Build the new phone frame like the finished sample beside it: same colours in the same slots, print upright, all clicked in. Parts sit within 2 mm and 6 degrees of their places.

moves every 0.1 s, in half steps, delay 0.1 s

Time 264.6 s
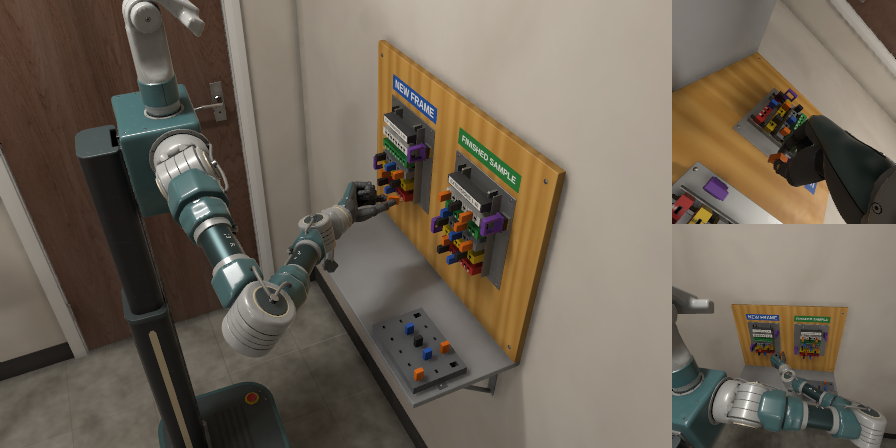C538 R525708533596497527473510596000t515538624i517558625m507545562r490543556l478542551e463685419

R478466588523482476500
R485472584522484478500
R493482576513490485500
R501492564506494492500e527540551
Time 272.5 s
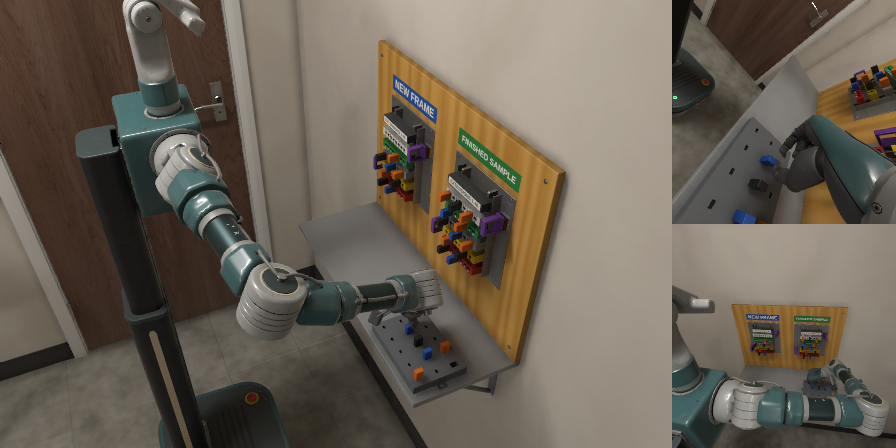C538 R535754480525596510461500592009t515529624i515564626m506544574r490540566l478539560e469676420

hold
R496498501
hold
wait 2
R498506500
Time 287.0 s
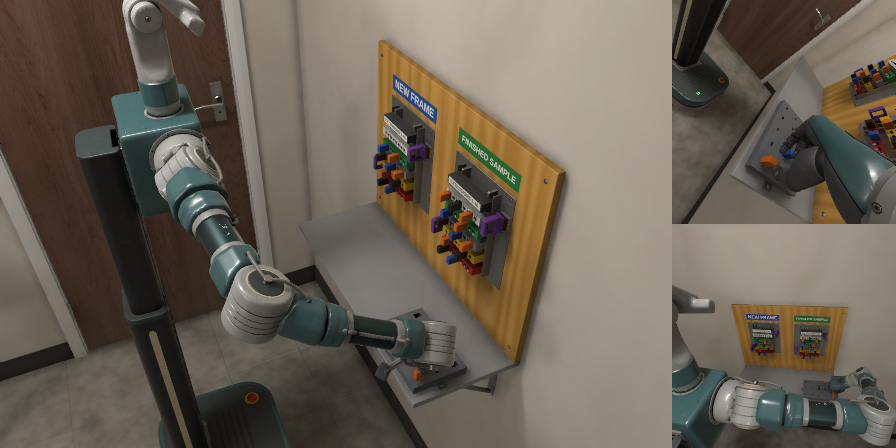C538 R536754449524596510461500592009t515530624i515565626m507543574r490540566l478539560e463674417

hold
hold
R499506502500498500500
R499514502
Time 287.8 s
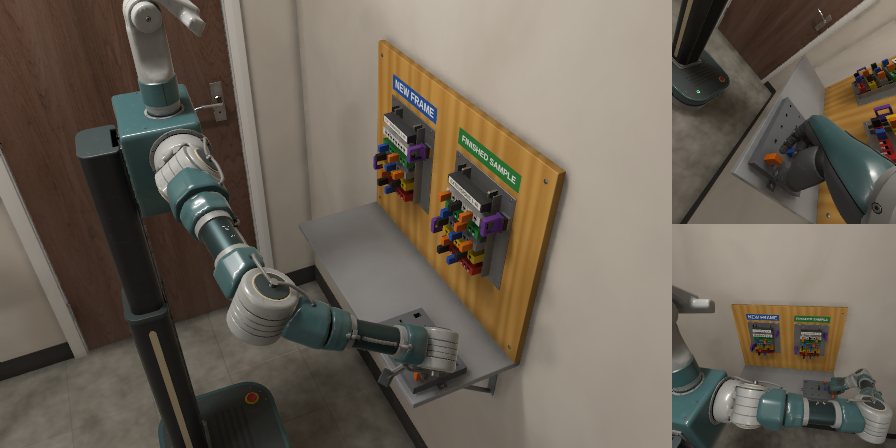C538 R537759449525596512461499592009t515530624i515565626m507543574r490540566l478539560e465677418

hold
R498502500
hold
Rt500505500i501493500
hold
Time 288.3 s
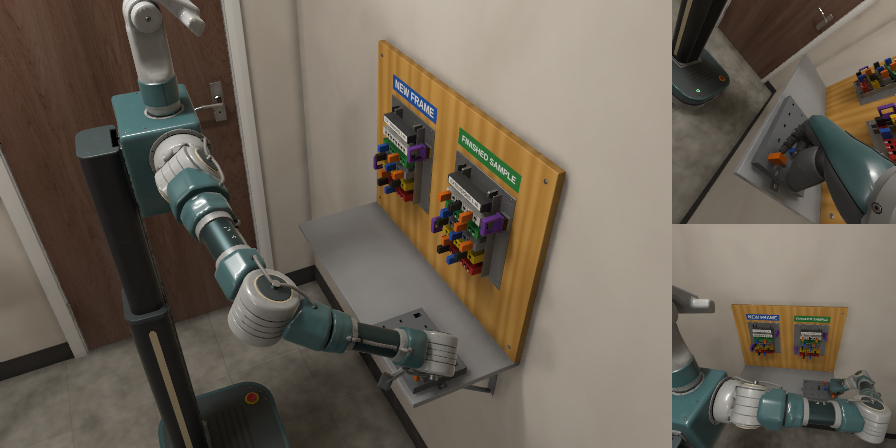C538 R537760449525596512461499592009t515530624i515565626m507543574r490540566l478539560e466678419

Rt500505500i501493499
Rt500504500i500493499
Rt500501500i500498500
Rt501507498i501492498m500500499r500500499l501500499
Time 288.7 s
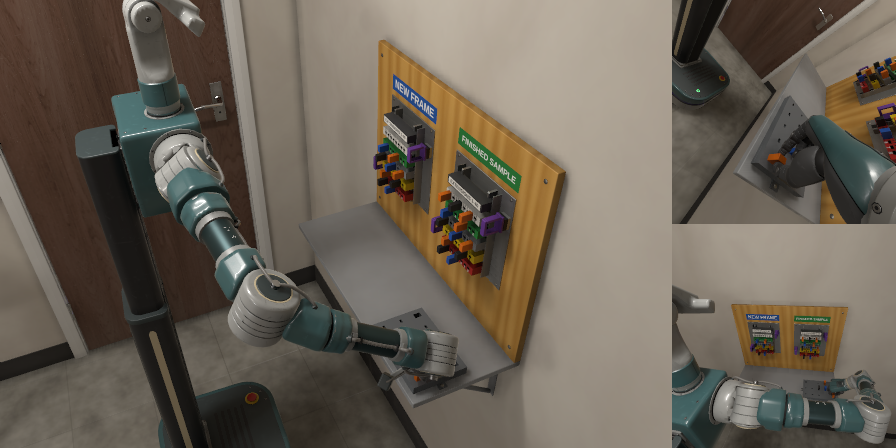C538 R537760449525596512461499592001t515534625i516558626m507543574r490540566l478539560e465678419

Rt502513495i503486494m500500497r500500497l501500497
Rt502517493i503482492
Rm500500497r500500497l501500497
Rt501517494m500500497r500500497l501501497
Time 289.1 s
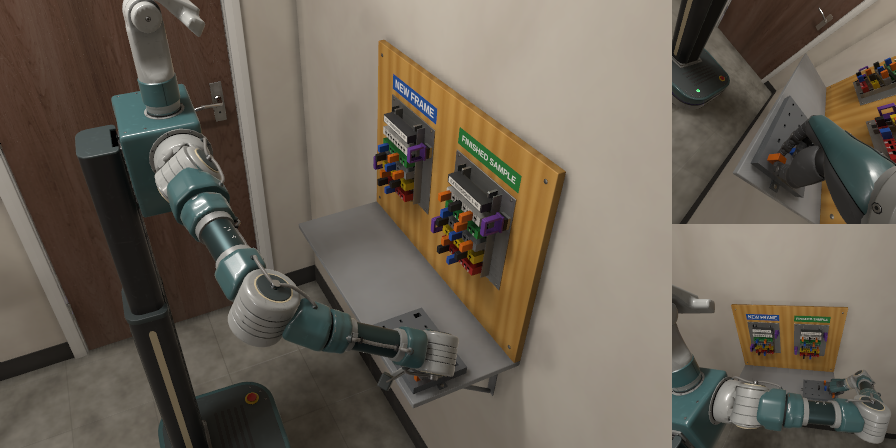C538 R537761449525596512461499592000t515535624i516556625m507544572r490540564l479539557e466678419

Rm500500497
Rm500500497r500500497l500500498
Rt502517494m500500497r500501497l500500498
R496492501
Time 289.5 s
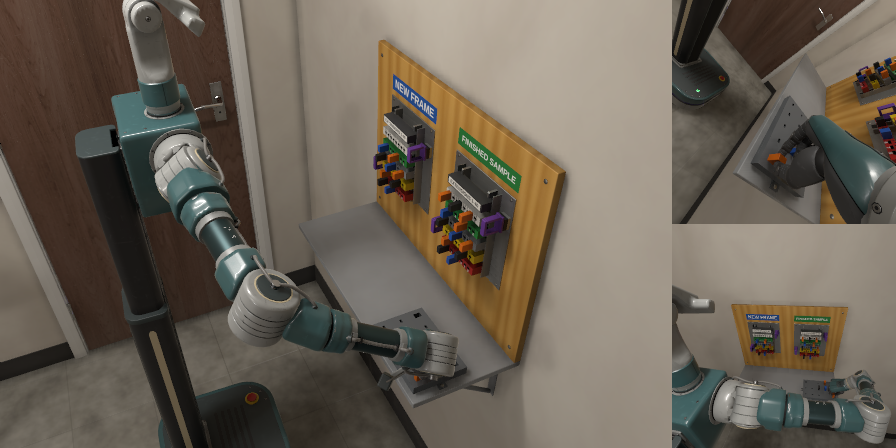C538 R537760449525596512461499592000t515535624i516556625m507544568r490540560l479540554e466678419

R496480501m500500497r500501497l500501498
R498468507
R498458517500500498500m500500497r500501498
R496452534498498490500
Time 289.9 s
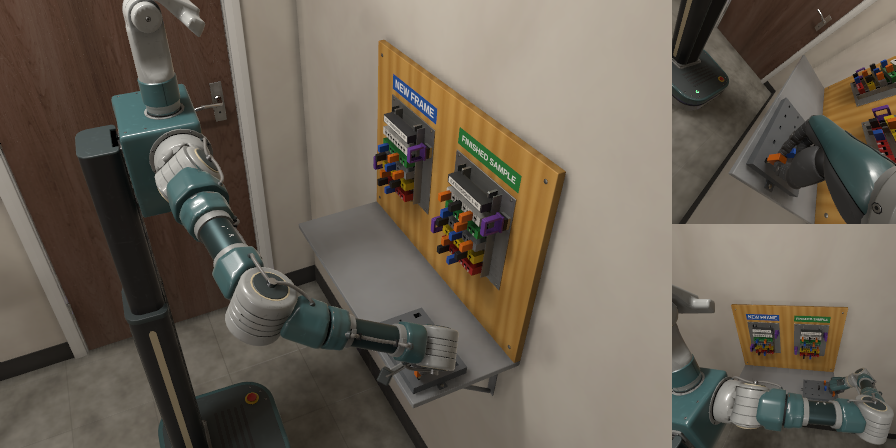C538 R537756449525596511461499592000t515535624i516556625m507544565r490541557l478541552e465676418

R496448550496494476500m500501498r500501499l500501499
R492446570496492468500
R489444583498492466500
R491444591500490465500
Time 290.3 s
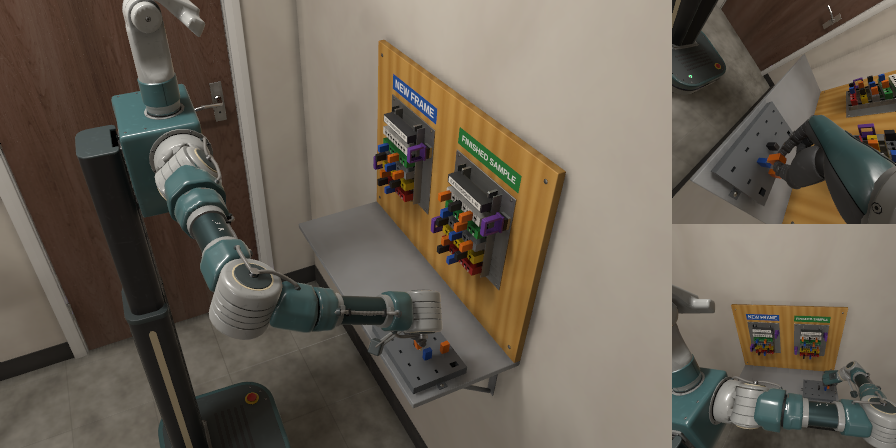C538 R537745461541591510458509590000t515535624i516556625m507545563r490542556l478542551e460668414

R492448595502490467500
R490450595505492470500
R488450595508492471500
R486450596510492471500
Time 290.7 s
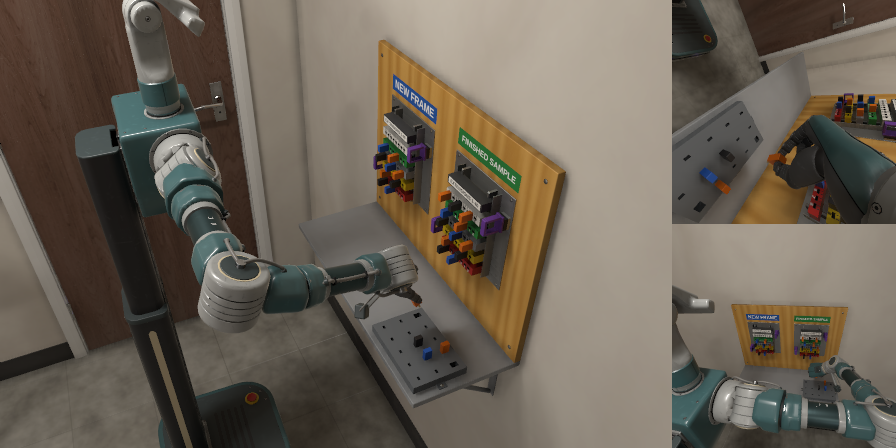C538 R536734481560578515455518588000t515535624i516556625m507545563r490542556l478542551e456663413

R484452596510492471500
R482452597510492473500
R482450597512492474500
R482450595514492474500
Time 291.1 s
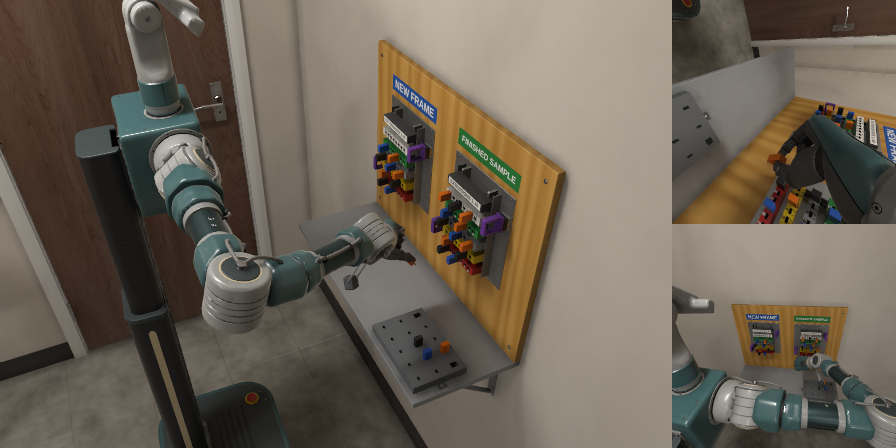C538 R534723502574563524454521586000t515535624i516556625m507545563r490542556l478542551e457664413

R480450595514492472500
R478452596516494472500
R478452596518494471500e531530517
R477452592519494469500
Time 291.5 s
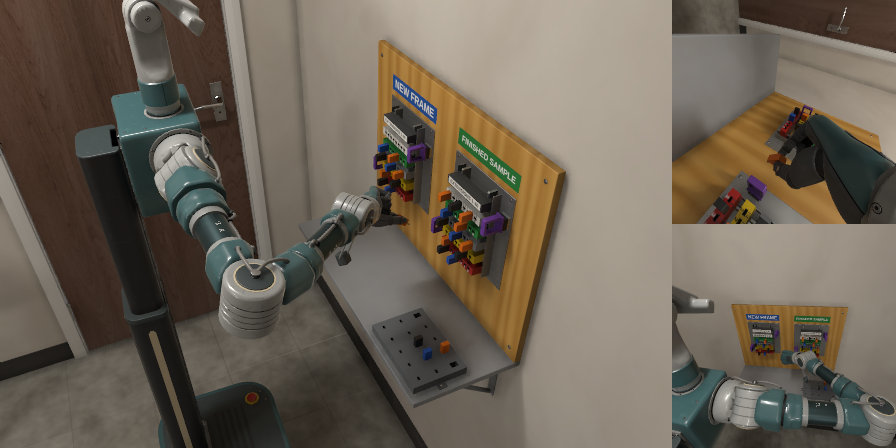C538 R530712522583544533454521587000t515535624i516556625m507545563r490542556l478542551e462670416

R476452588521494468500
R476458582524496470500
R481460575526498469500
R483464566526498471500
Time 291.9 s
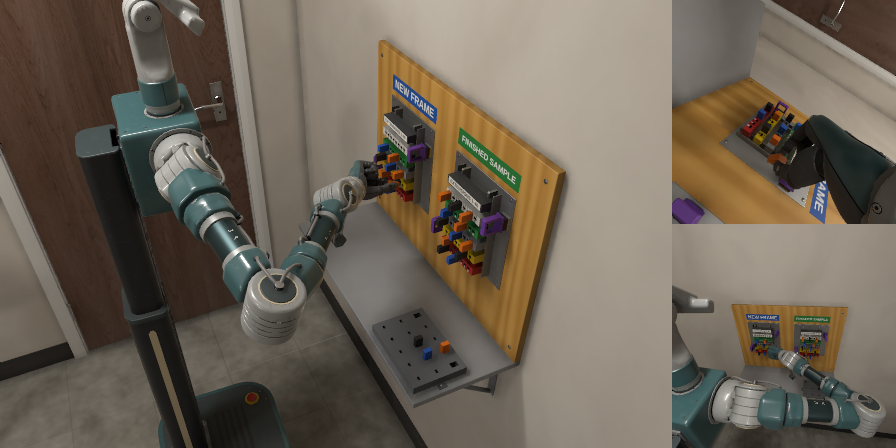C538 R526701540589519541455517588000t515535624i516556625m507545563r490542556l478542551e469681421

R487470557526500471500
R491476549526502471500
R496482542526502471500
R498488533523502476500
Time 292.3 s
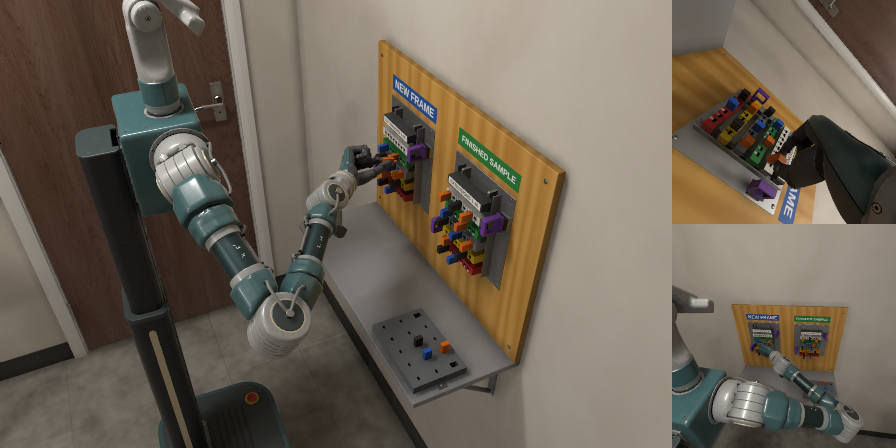C538 R524694552590493542458508590000t515535624i516556625m507545563r490542556l478542551e469703431

R500494525518504481500
R500496516515504484500
R501498512510502489500
R502500508505500495500
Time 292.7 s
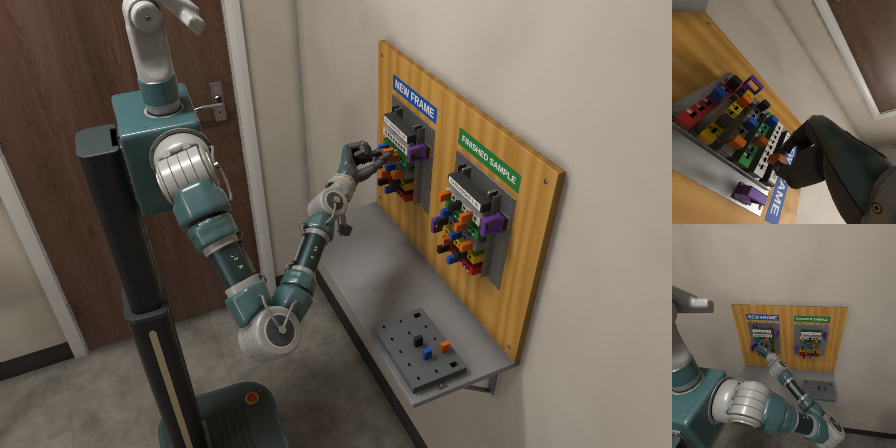C538 R525693556589476538461502592000t515535624i516556625m507545563r490542556l478542551e462721441

R502500508501500498500
R499500506
hold
hold
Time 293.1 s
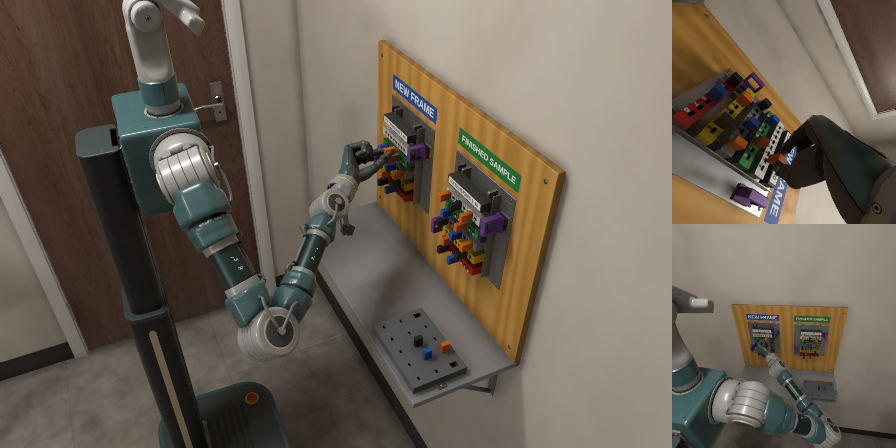C538 R526693557589474538461501592000t515535624i516556625m507545563r490542556l478542551e461723444

hold
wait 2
R499498504503500497500
R501496506505498497500
R503498505
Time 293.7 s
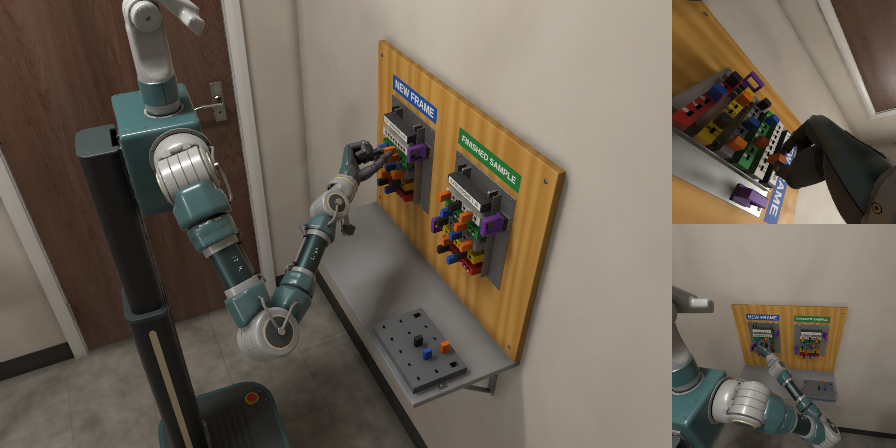C538 R526693557588472538461500592000t515535624i516556625m507545563r490542556l478542551e461724444

R503496505504498499500
R503498505502500500500
R503498505
R505498505
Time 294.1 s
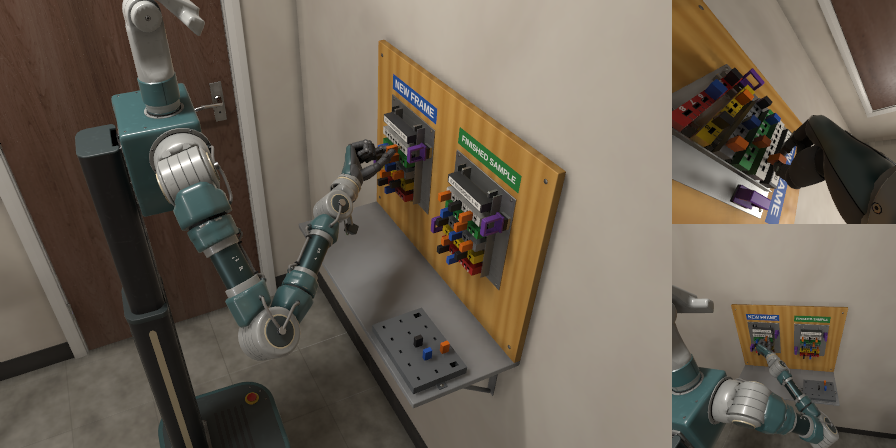C538 R527692558588471538460499592000t515535624i516556625m507545563r490542556l478542551e461725446

R505500505
hold
R499498502
hold
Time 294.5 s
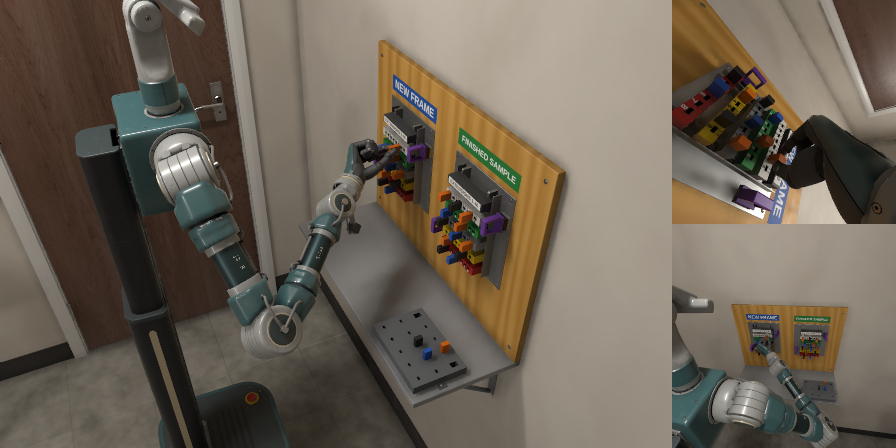C538 R529692559588471538460499592000t515535624i516556625m507545563r490542556l478542551e462725446

hold
R500500502
R503500505
R508498506
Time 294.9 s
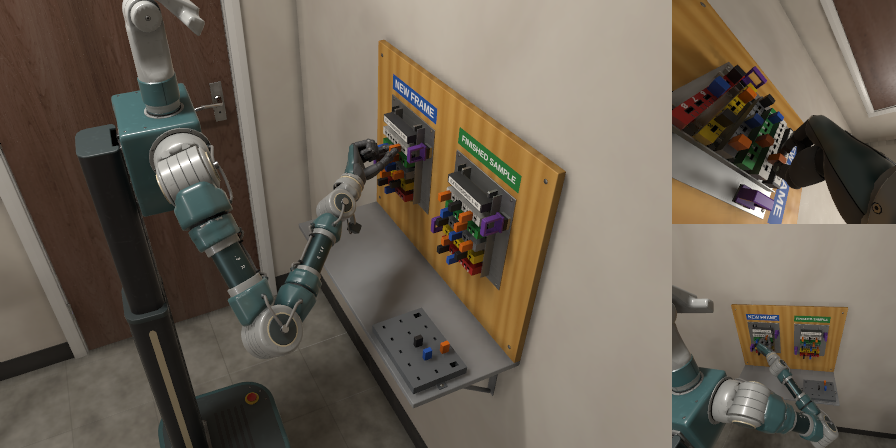C538 R529692559588471538460499592000t515535624i516556625m507545563r490542556l478542551e462725446

R510498506
R510498506
R513498509
R512498507
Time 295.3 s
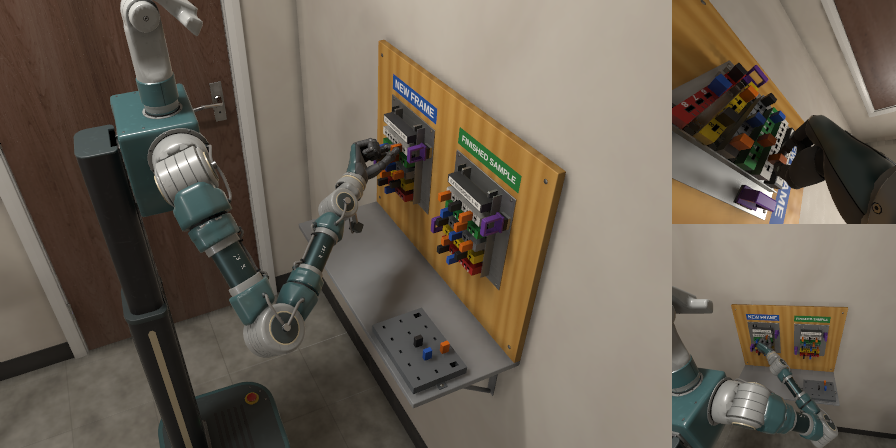C538 R530692559588471538460499592000t514535624i516555625m507545563r490542556l478542551e464725447

R510498506
R505498503
R498500500
R496500501
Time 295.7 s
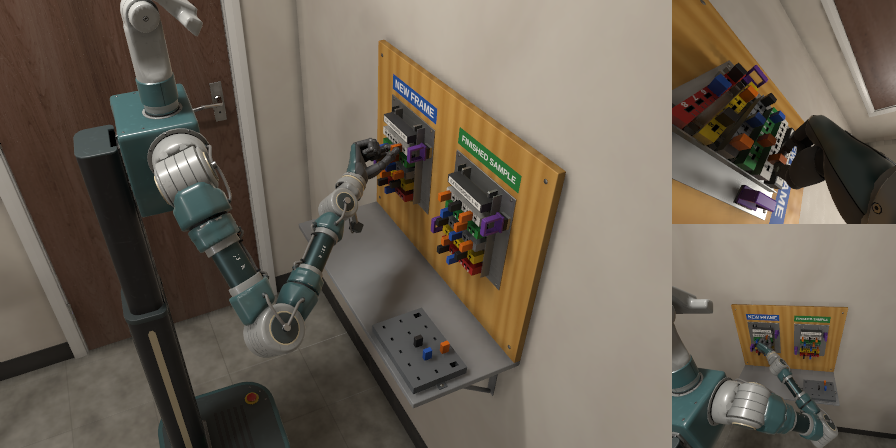C538 R530692559588471538460499592000t514535624i516555625m507545563r490542556l478542551e463725447

R494500499
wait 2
Rt502513496i502488496r500501500
R497498503t501505499i501496499
Rt500499500i500501500r500499500
R496500501t500499500r500499500
R485500495t500498500i500502500
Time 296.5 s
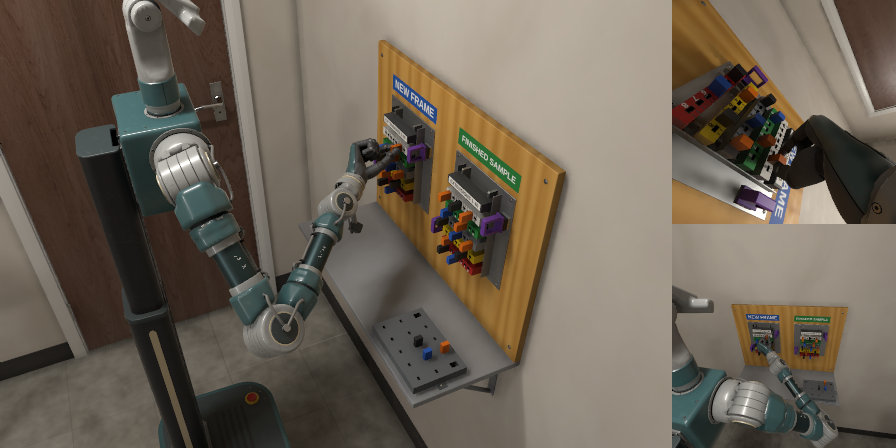C538 R530692559588471538460499592002t515534624i516556625m507545563r490543556l478542551e463725447

R473498490t500498500i500502500
R472500484494500508500t500496500i499505500m500500502r500500501l500499501
R479504480488502517500t500497500i499505500r500498503
R490510474481502525500i499504500m500499507r500499506l500499504
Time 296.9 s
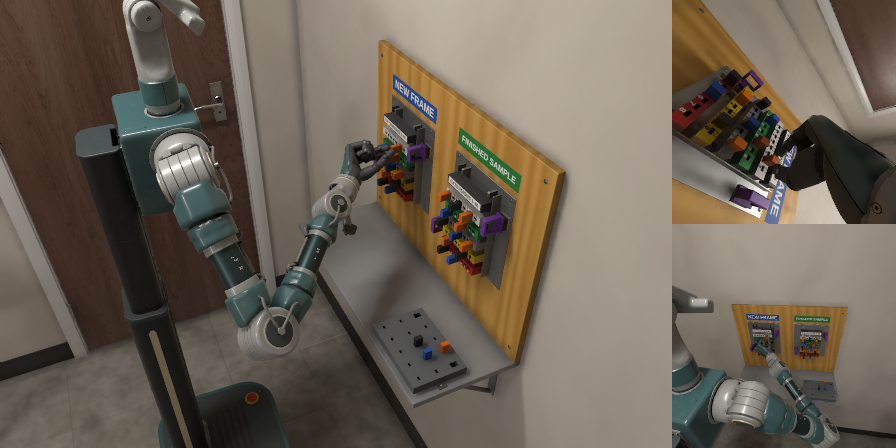C538 R526692557589474538460499592006t514531624i516559625m507545563r490542556l478541551e461724444

R495514470478504530500t501500500i500503500m500499504r500499504
R501518463477504532500m499499507l501499506
R504522458479504532500m499500505r499501504
R511528450479504532500m499500505l501499504e511408450
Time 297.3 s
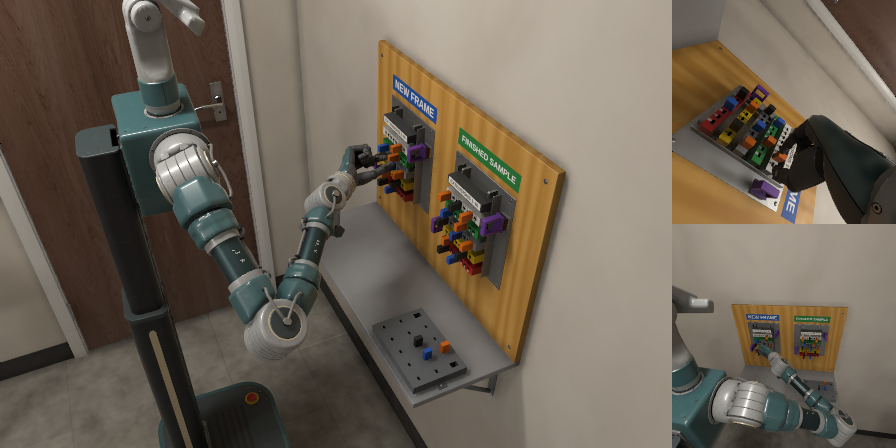C538 R525697550592499538462505592009t515530624i516564625m507544569r491540561l478540555e467708433

R514532445479504532500m500500502
R516536439479504532500m500500501r500500502
R519540434479504534500
R522544427481506533500r500499501
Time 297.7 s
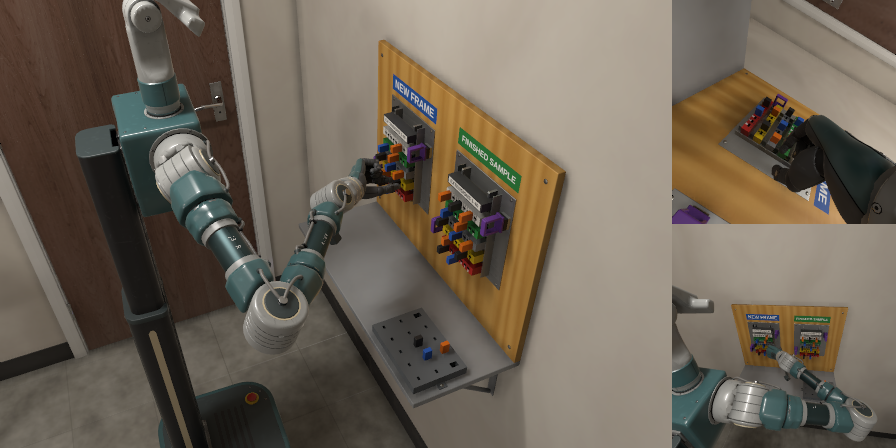C538 R529704538591526534463510592009t515530624i516565625m506543574r490541565l479539559e468688423

R523548423481506533500
R524552418482506535500
R523554414484506535500
R519556415486504534500
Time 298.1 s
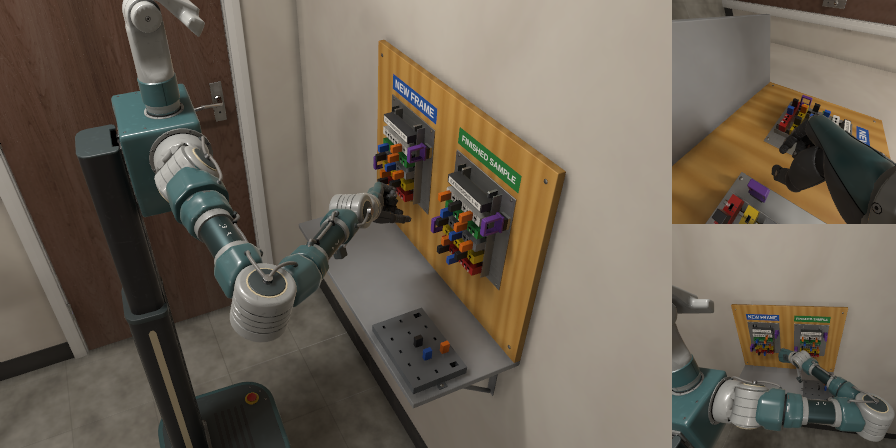C538 R535717518581554523464514592009t515530624i516565625m506543574r490540566l479539559e464672417

R516556414488504534500
R514556414490504535500
R514556414490504535500
R513558415490504535500
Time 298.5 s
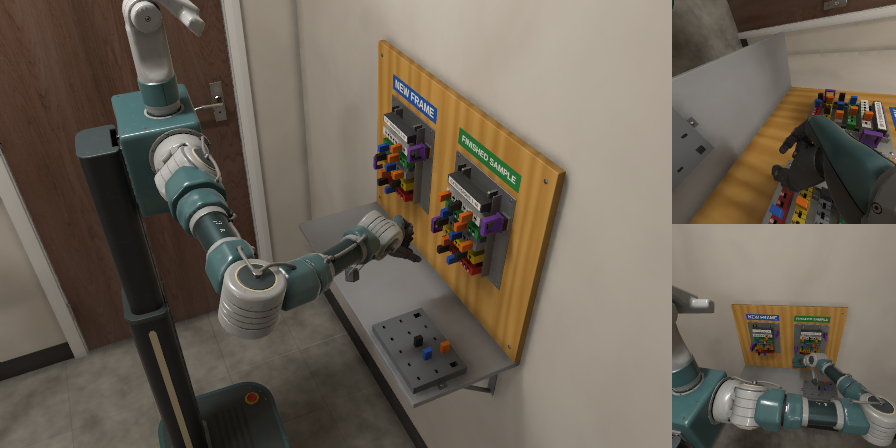C538 R538729501567572516463513592009t515530624i516565625m506543574r490540566l479539559e462670416

R509560416492504535500
R503562417494502536500
R500560424494502536500
R498550441497500532500
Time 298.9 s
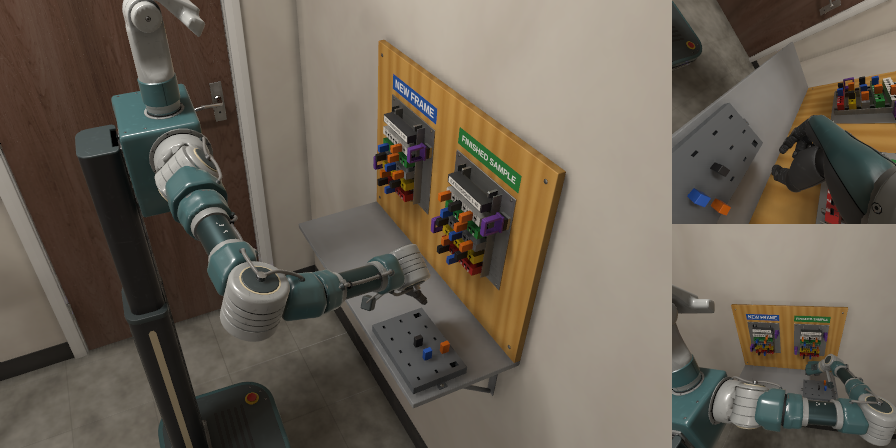C538 R540742483547588511462508592009t515530624i516565625m506543574r490540566l479539559e463673417

R497540460500500527500
R496528474500500518500
R494518485499500513500
R495510495500500508500
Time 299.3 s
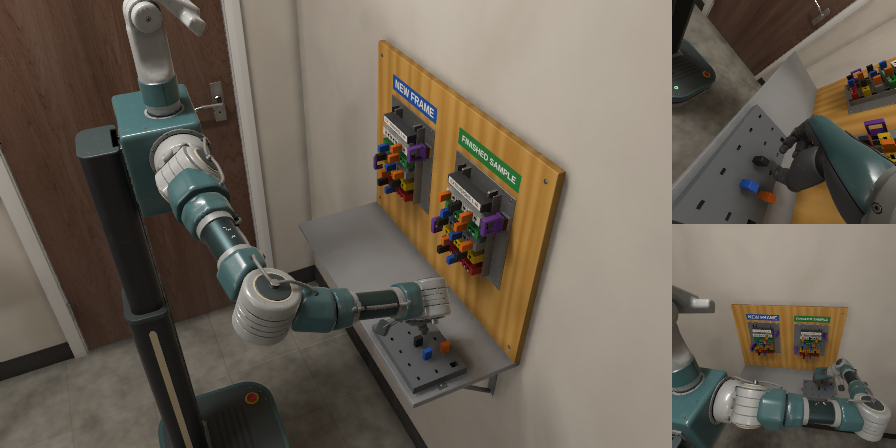C538 R539752472528595511461501592009t515530624i516565625m506543574r490540566l479539559e467678419

R498506499499500504500
hold
hold
R496498501
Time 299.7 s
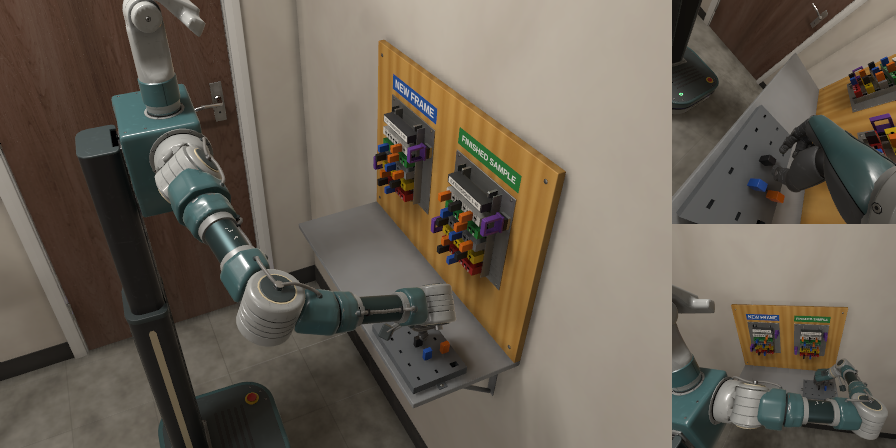C538 R539754471524596511461500592009t515530624i516565625m506543574r490540566l479539559e468680420

hold
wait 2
R497506503
R497514503
R496522501
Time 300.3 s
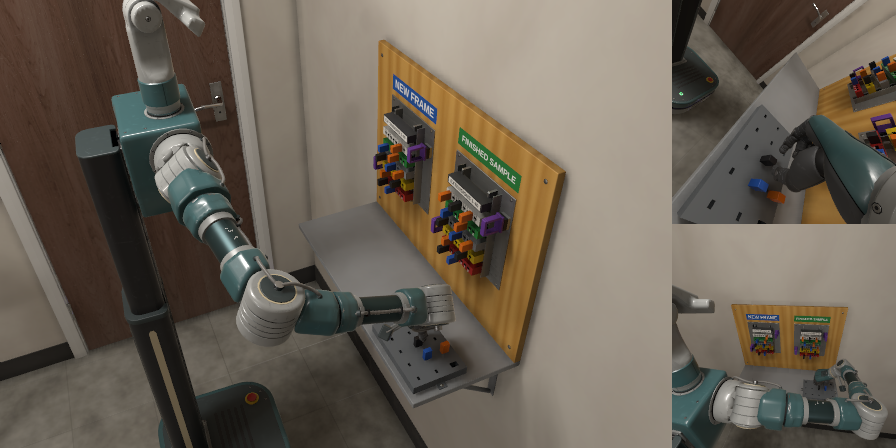C538 R539755471524596511461500592009t515530624i516565625m506543574r490540566l479539559e468680420

R496522501
R496520501
R499516502
hold
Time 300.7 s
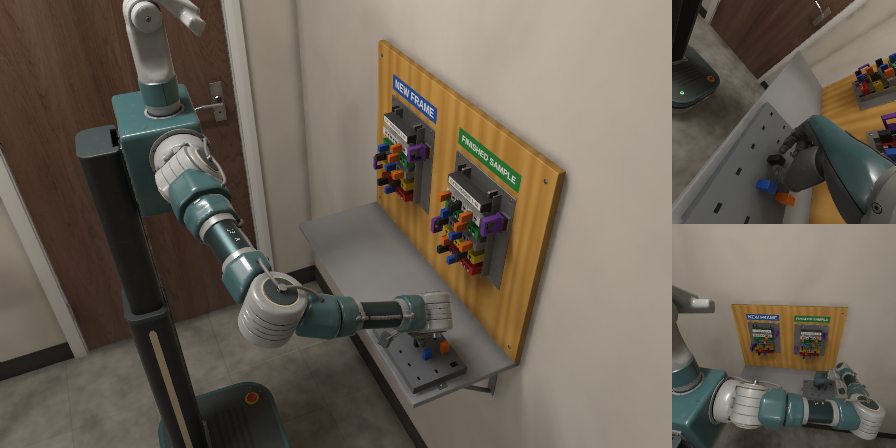C538 R539760471524596511461500592009t515530624i516565625m506543574r490540566l479539559e468682421

hold
R496498501500500500500
Rt500504500i500495500
hold
Rt500504500i500495500
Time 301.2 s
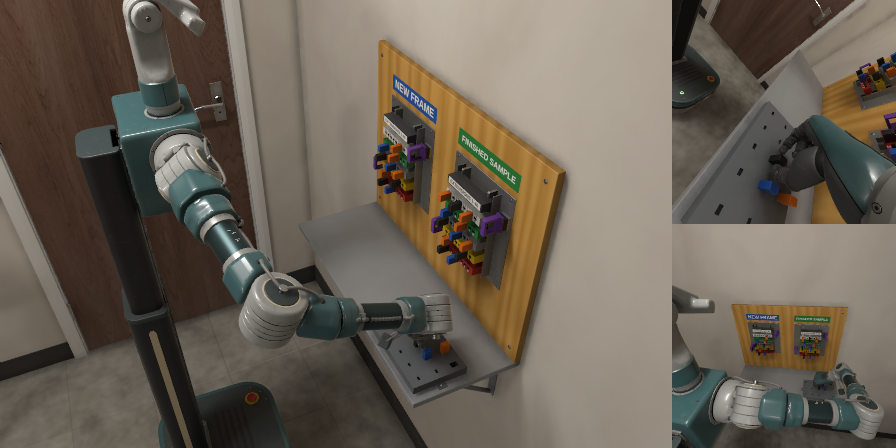C538 R539760471524596511461500592006t515531624i516562626m506543574r490540566l479539559e469683422

Rt500504500i500495500
Rt500504500i501495500
Rt500504500i501494500
Rt500505498i501494498r500500499
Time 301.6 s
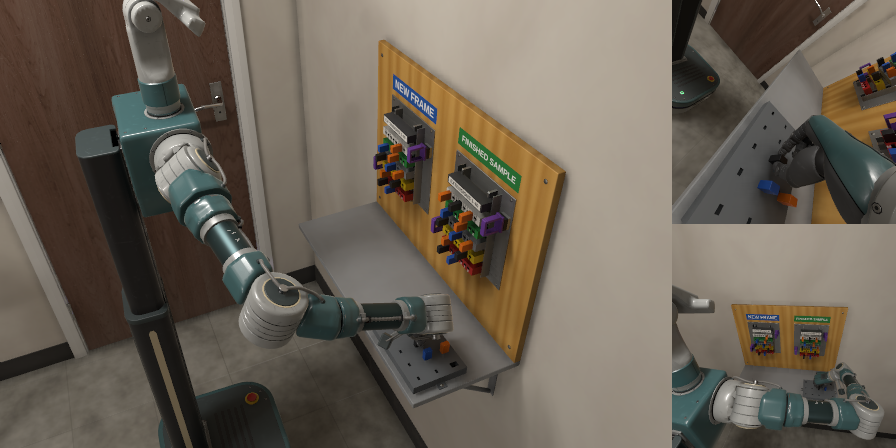C538 R539760471524596511461500592001t515535625i516558626m506543574r490540566l479539559e469683422

Rt501511496i502488495m500500497r500500497l500500498
Rt502517493i503483492l501500497
Ri503484493m500500497r500500497
Rt502517494m500500497r500500497l501501497
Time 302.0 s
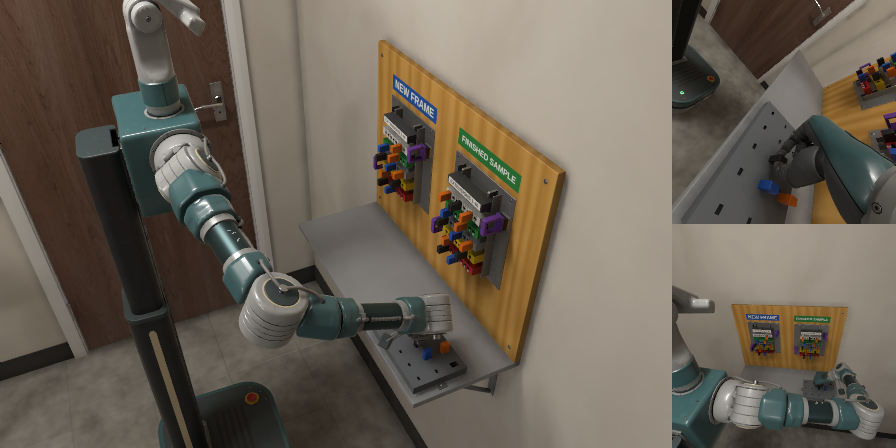C538 R539760471524596511461500592000t515536624i517556625m506544571r490540563l479539557e469683422

Rm500500497
Ri502483493m500500497r500500497l500500498
Ri501483493m500500497r500501497l500500498
hold
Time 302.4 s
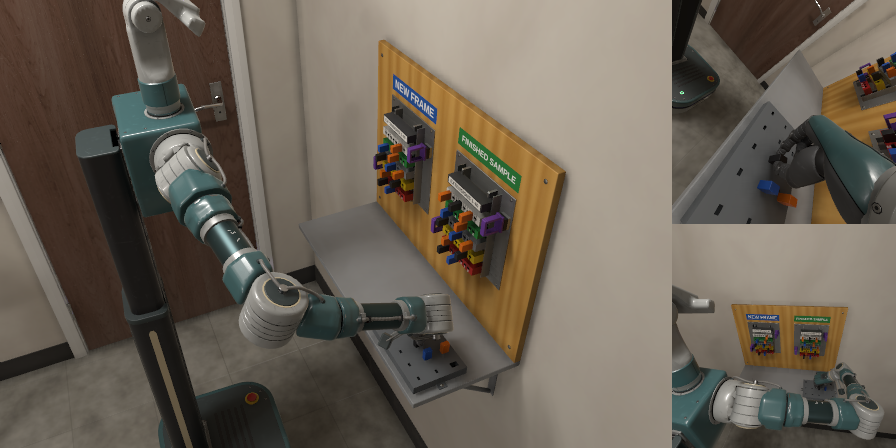C538 R539760472524596511461499592000t515536624i519556625m506544568r490540560l479540554e469683422

R498492500m500500497r500501497l500501498
R498480500
R494468510
R487460524t503517494m500501498r500501499l500501499
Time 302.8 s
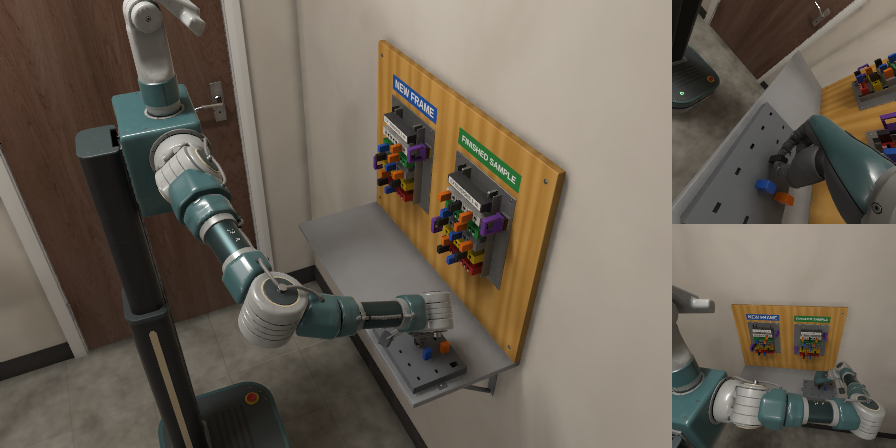C538 R539758471524596511461500592000t515536624i516556625m506544565r490541557l478541552e468682421

R483460539501496494500
R482464552504490483500
R478468565506484472500r499501499
R476470573509482467500
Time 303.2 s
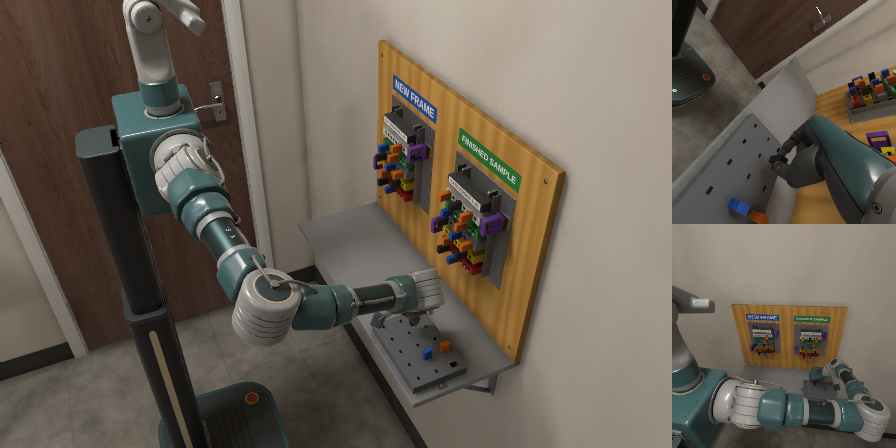C538 R536750480532594514457502590000t515536624i516556625m506545563r490542556l478541551e466678419

R472470583511482467500
R472468589512484466500
R469464596515486468500
R470462598517488469500
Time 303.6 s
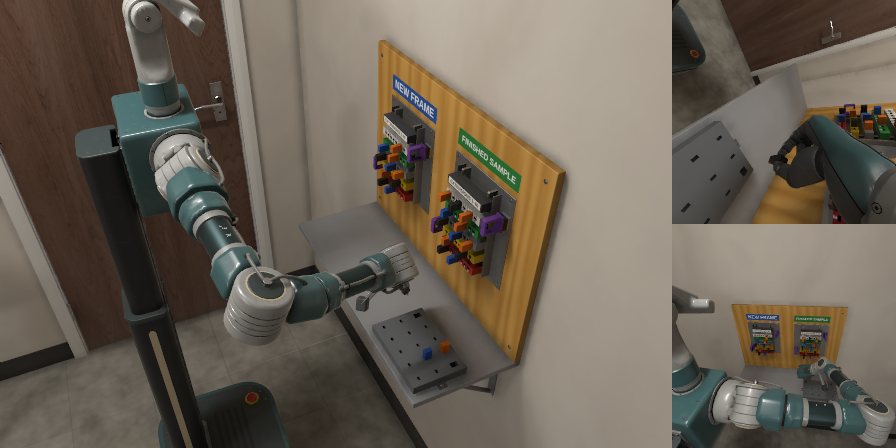C538 R531743499551582525447507584000t515536624i516556625m506545563r489542556l478541551e464676417

R468460600517488469500
R468458598518490471500e510508506
R467454596518492471500
R469448596520494471500
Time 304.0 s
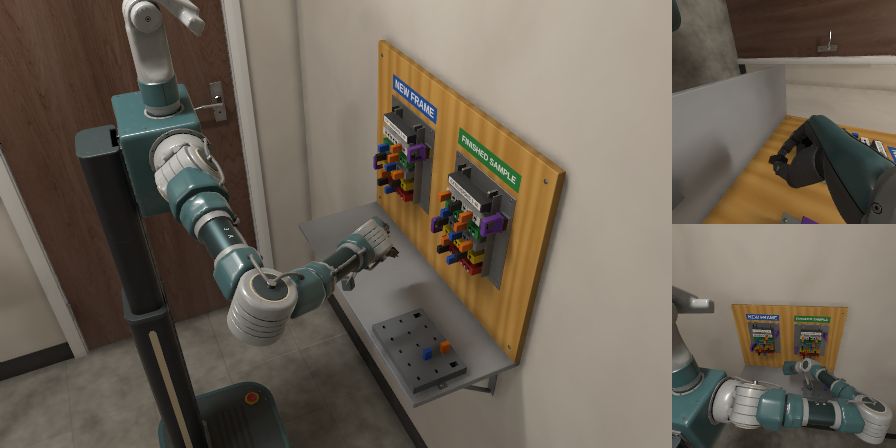C538 R526734520565565539442509581000t515536624i516556625m506545563r489542556l478541551e465677418

R467446594520494473500
R468444592522496472500
R468440590524498472500
R467434586524498472500e509568531
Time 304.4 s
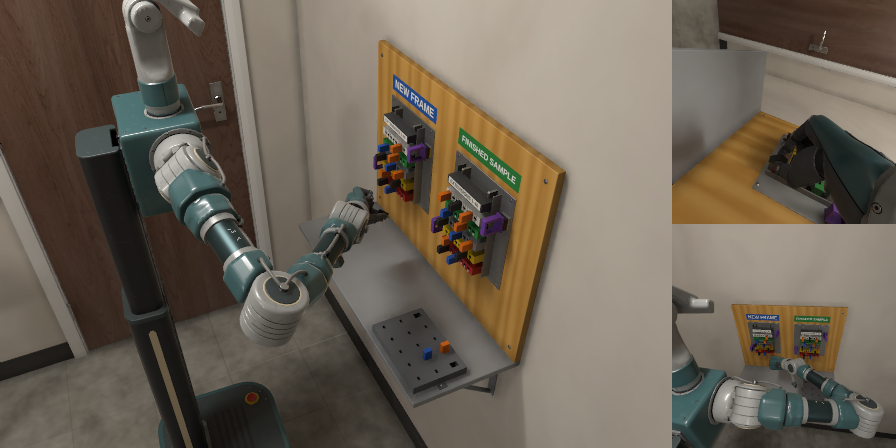C538 R520722539575544550442509581000t515536624i516556625m506545563r489542556l478541551e469683422

R472432579524502470500e499592537
R477434569526506469500e491604547
R484434561526508469500e486604555
R492440553526508469500e479600560
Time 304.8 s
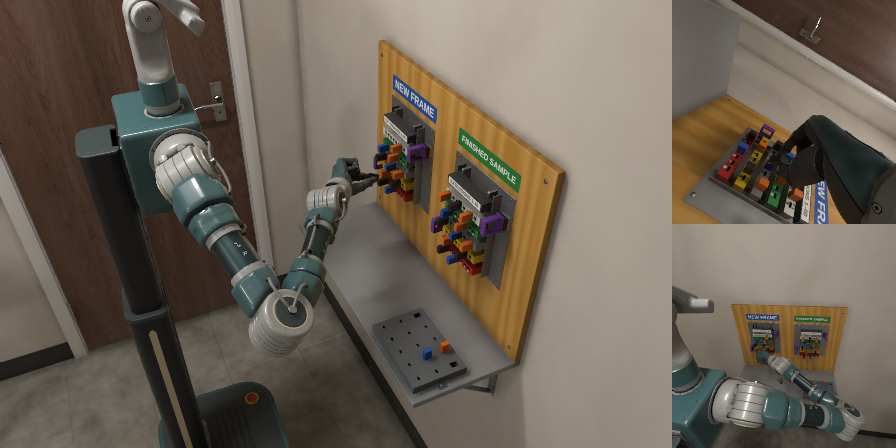C538 R515705557583514553446506584000t515536624i516556625m506545563r489542556l478541551e469707434

R500448545524510470500
R506456535522514470500
R513468528520514473500
R517482521517514475500
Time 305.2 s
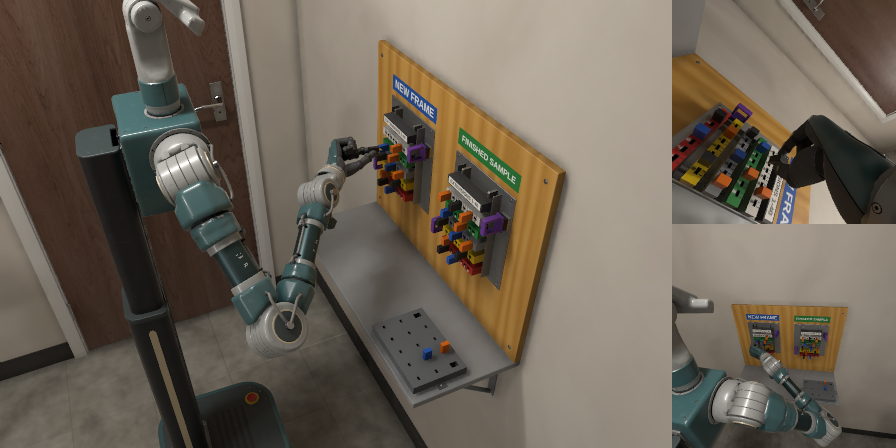C538 R517695564588491547453502588000t515536624i516556625m506545563r489542556l478541551e465722445

R518490514512512481500
R513496511507508488500
R508498508504504491500
R505500505502504493500
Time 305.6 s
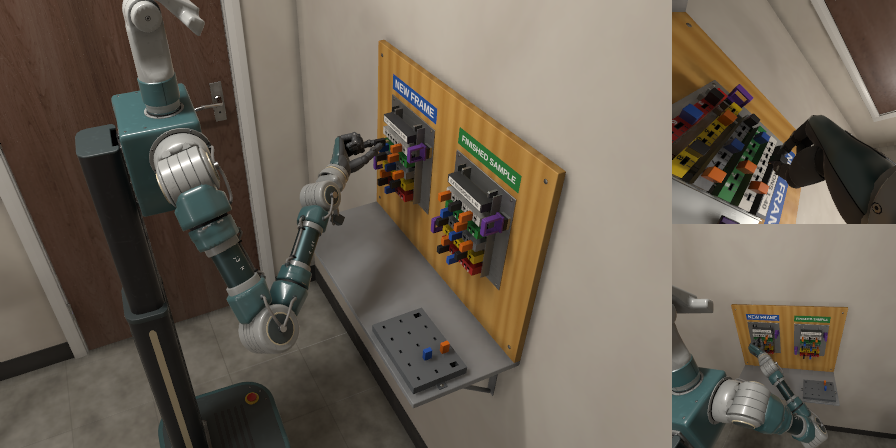C538 R521693566589477539460500592000t515536624i516556625m506545563r489542556l478541551e459732454

hold
hold
hold
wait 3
R500500502504498501500
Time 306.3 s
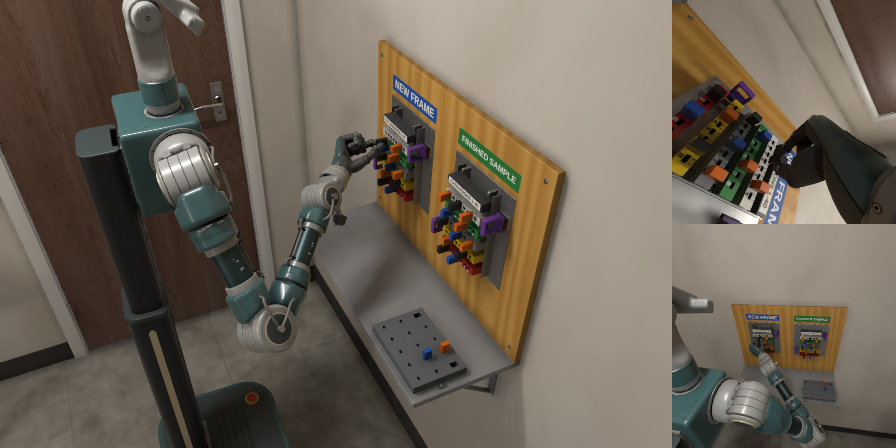C538 R522693566589474538461501592000t515536624i516556625m506545563r489542556l478541551e458733456

R503502503506496501500
R505502505
R505500505502498500500
R503500505t504517494i503484494
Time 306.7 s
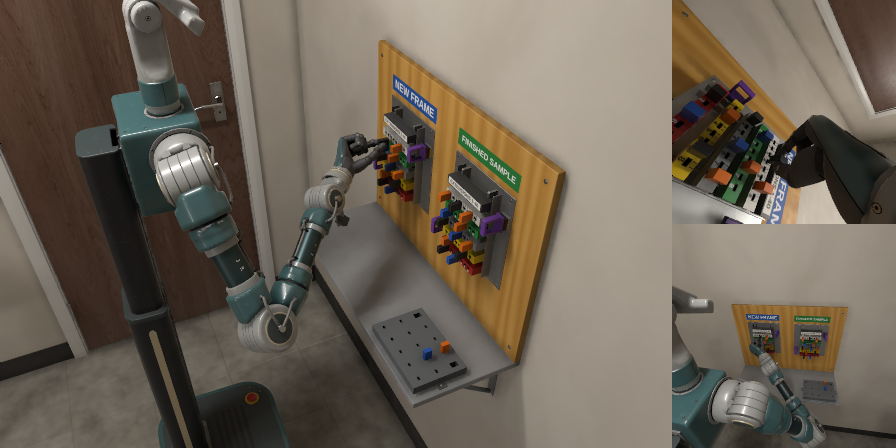C538 R523693567588474539459498591000t515536624i516556625m506545563r489542556l478541551e459733456

R503500505
R503498505
R505498505
hold
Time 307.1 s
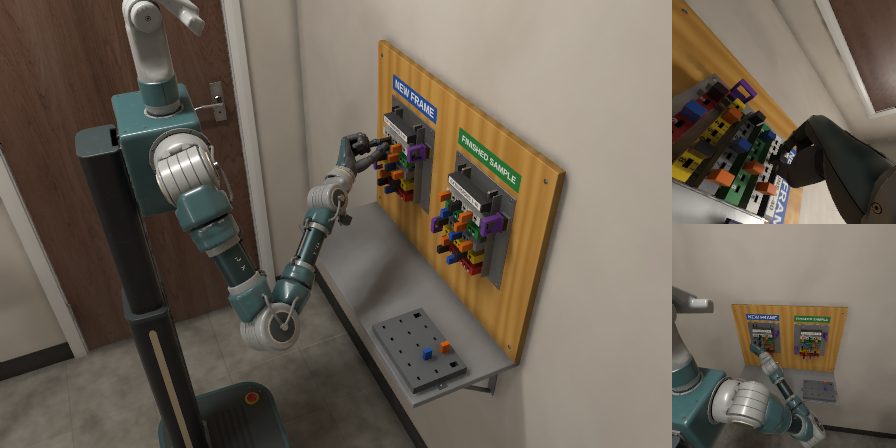C538 R524693568588474539459497591000t516536624i517557626m506545563r489542556l478541551e460733457

hold
hold
hold
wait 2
R496502501
